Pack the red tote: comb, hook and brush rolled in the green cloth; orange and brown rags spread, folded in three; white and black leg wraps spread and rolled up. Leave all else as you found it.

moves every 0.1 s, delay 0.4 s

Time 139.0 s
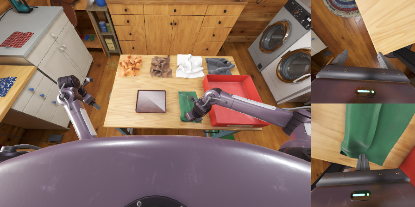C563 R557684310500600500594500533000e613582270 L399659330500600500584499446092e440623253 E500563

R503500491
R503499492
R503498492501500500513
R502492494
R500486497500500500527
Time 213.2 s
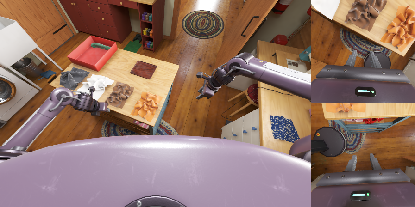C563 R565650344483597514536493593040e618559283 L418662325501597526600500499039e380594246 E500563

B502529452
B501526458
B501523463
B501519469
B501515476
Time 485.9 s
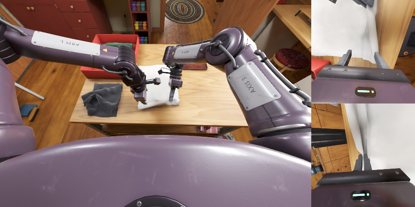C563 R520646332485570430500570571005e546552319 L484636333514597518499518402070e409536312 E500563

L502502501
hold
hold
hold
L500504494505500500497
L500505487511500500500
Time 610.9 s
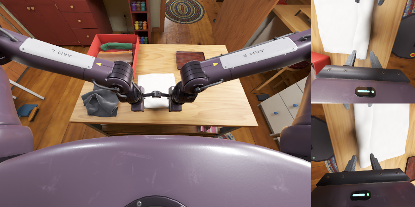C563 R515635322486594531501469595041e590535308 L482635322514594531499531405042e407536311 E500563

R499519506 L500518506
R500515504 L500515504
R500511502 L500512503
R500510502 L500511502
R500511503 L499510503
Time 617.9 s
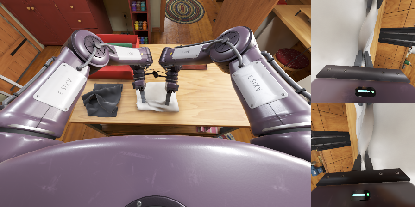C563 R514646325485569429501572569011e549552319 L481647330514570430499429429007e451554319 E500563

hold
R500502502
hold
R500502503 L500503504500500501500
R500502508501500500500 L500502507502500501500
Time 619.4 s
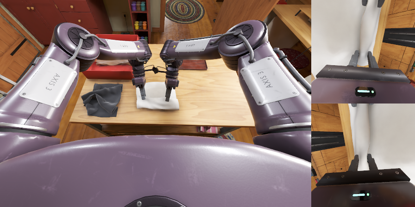C563 R514644333486580441500559580027e555548319 L481644336513580441499441420028e443549320 E500563

R500494496512500500505 L500493495512500500500
R500494491513500500500 L500494491513500500500
R500493491513500500500 L501494490513500500505
R500494491512500500500 L501493491512500500500
R500494491512500500505e526487488 L500494491512500500500
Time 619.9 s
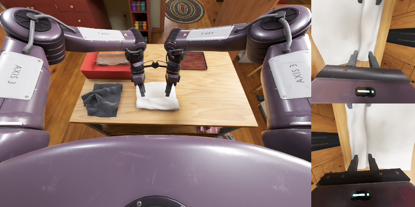C563 R514637337486591461501539592035e569541317 L480638337513591461499460408033e425541318 E500563

R500494491513500500500e523487488 L500494491513500500500
R500494491513500500500e522489488 L500494491513500499503
R500498490512500500500e517493490 L500499490512500500500
R500503489512500500500e514496492 L500504490512500500500
R500506490512500500500e510497494 L500505490513500500500
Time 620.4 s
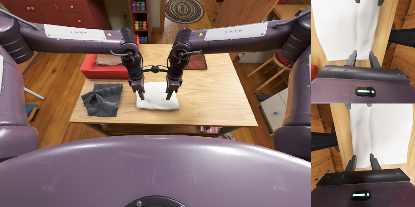C563 R514633331486598485501515599040e583535312 L481633332514598485499485401038e411537313 E500563

R500506490513500500503 L500505490513500500500
R500505489513500500500 L500505489512500500500e496495496
R500504489513500500504 L500504489512500500503
R500504490512500500500 L500504490513500500500
R500503491511500500500 L500504490512500500500
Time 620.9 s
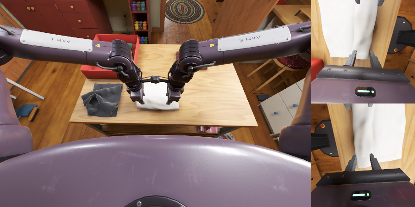C563 R514633325486599510501490600040e589534309 L481633326514598510499510401041e404536310 E500563

R500503495507500500500 L500503494507500500500
hold
hold
R500502501
hold
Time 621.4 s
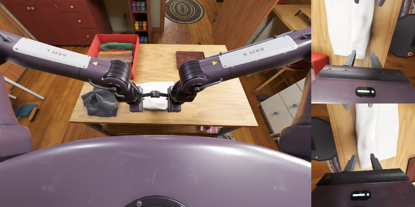C563 R514634320486594530501469595044e589535309 L481634320515594530500531405044e405536310 E500563

hold
hold
hold
R500505509494500500519 L500505510494500500520
R500508516488500500539 L500508518488500500539
R500509518485500500500 L500509521485500500500
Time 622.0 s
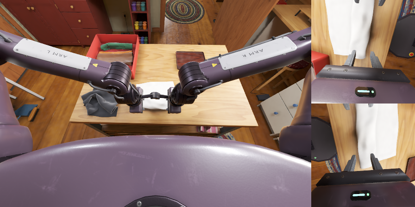C563 R514634319486594530501469595044e588535309 L480634320514594530499531405044e405536310 E500563

R500509518485500500540e496500502 L501509521485500500540
R500508518486500500540e494499503 L501508520485500500540
R500508516487500500537e492501504 L500508518487500500533
R500512509492500500500 L500512511492500500500
R500516503 L500516504
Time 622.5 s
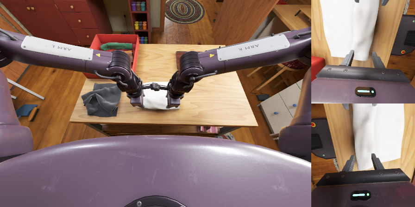C563 R514637326486598511501489599065e588536309 L481637328514598511499511401069e406538310 E500563

R500518501 L500518501
R500518501500500500500 L500518501
R499518502 L500518502
R500517502 L500518502e499504500
R500511501 L500511501e500498500
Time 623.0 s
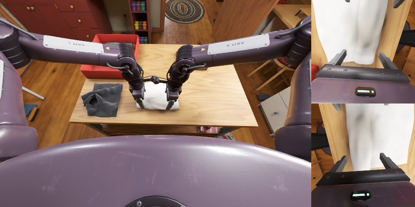C563 R514644330486599498501502600102e584540312 L481644332514599498499498400102e410542313 E500563

R500505501 L500504501e498496499
Le496497498
hold
hold
R500501501500500500496 L500501501500500500496
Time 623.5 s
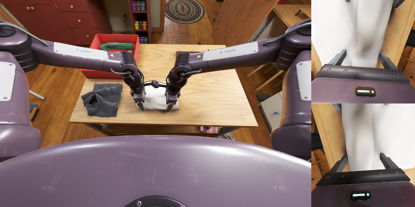C563 R514650330486599498501502600102e583544313 L481650332514599498499498400102e411545314 E500563

hold
hold
hold
R500502501500500500496 L500502501500500500496
hold
hold
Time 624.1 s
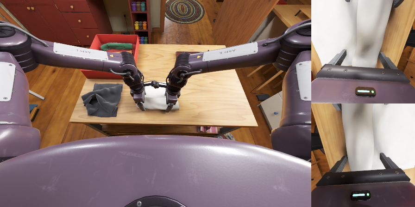C563 R514650330486599499501502600101e583544313 L480650332514599498499498400102e411545314 E500563

R500502501499500500496 L501502501499500500496
hold
R499501501500500500497 L500502501500500500496
hold
hold
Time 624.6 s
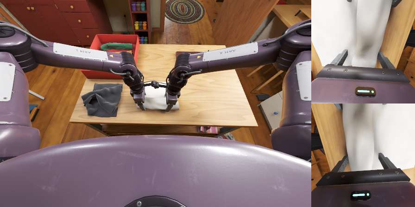C563 R514650330486599499501502600090e583544313 L480650332514599498500498400090e411545314 E500563

R500502501
R500502501500500500496 L500501501500500500496
hold
R500502500500500500496 L501502500500500500496
R500502498 L501502498
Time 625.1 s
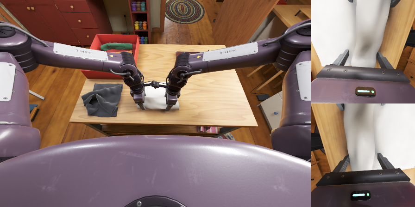C563 R514650330486599498501502600087e583544313 L481650332514599498500498400086e411545314 E500563

R500502497500500500496 L500502497500501500496
R500501497 L500502498
R500501498499500500496 L500502498499500500496
R500502498 L500502497
R500502498500500500496 L500502497500500500496
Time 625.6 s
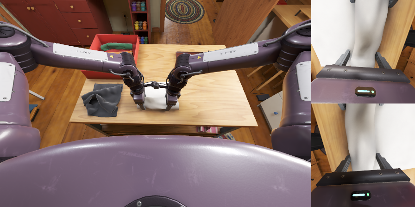C563 R514650328486599499501501600075e584544313 L481650331514599498499498400074e411545314 E500563

R500502497 L500501498
R500502497500500500496 L500501497500500500496
R500502497 L500502497
R500502498500500500496 L500502498500500500496
R500502498 L500502498
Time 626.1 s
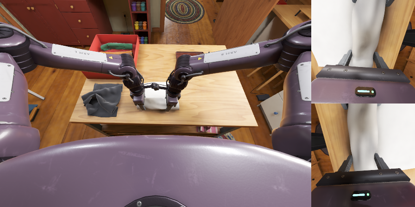C563 R514650326486599498501502600067e584544312 L481650329514599498499498400066e410545313 E500563

R500501497500500500496 L500502497499500500496
R500501497 L501502497
R499502497499500500496 L501501497500500500496
R499502497 L500501497
R500502497500500500496 L500502498500500500496
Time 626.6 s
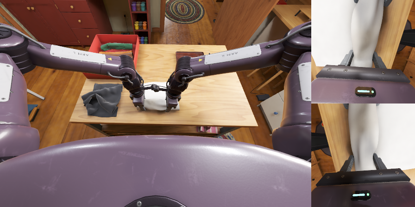C563 R514650324486599499501501600055e585544312 L480650327514599498499498400054e409545313 E500563

L500502499
R500502500500500500496 L500502500500500501496
hold
R500501501500500500496 L500502501499500500496
hold
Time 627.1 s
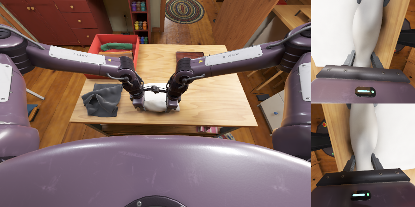C563 R514650322486599499501502600048e586545312 L481650325514599498499498400047e409545313 E500563

R500502502500500500496 L500502501500500500496
hold
hold
hold
R500501501499500500497 L501502501500500500497
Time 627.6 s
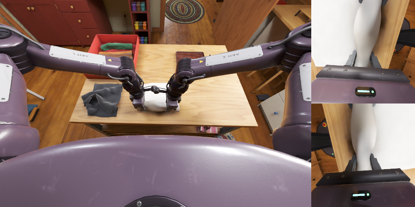C563 R514650322486599499501501600036e586545312 L480650325514599498499498400035e409545313 E500563

hold
R499502501500500500497 L500502500500500500497
hold
R500502501500500500497 L500502501499500500497
hold
L500502501500500500500
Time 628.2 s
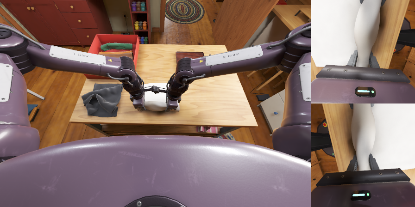C563 R514650322486599498501502600030e586545312 L481650325514599498499498400030e409545313 E500563

hold
hold
R500502501500500500497 L500502502500500500497
L500502501
R500502500500500500497 L500502501500500500497
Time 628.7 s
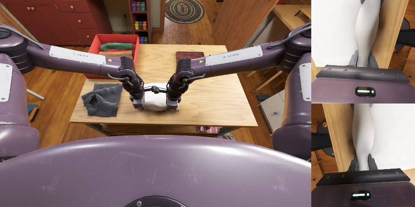C563 R514650322486599498501502600027e586545312 L481650324514599498499498400028e409545313 E500563

hold
R500501501500500500497 L500503501500500500497
hold
hold
R500502502499500499497 L500502501
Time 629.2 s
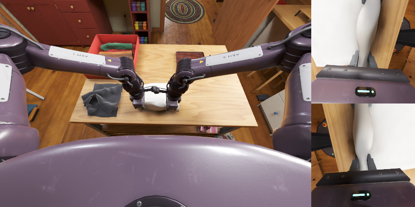C563 R514650322486599499501501600022e586545312 L481650324514599498499498400024e409545313 E500563

R500502501 L500502500
R499502501500500500500
Re501495499
R500502501
hold
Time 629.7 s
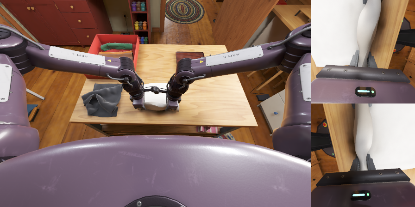C563 R514650322486599498501502600019e585545312 L481650324514599498499499400023e409545313 E500563

L500502501499500500500
R500501502495500500500 L500502502495500500500
R500501504489500500500 L500501503489500500500
R500500505487500500497 L500500504486500500500
R500500505486500500500 L500500504486500500500
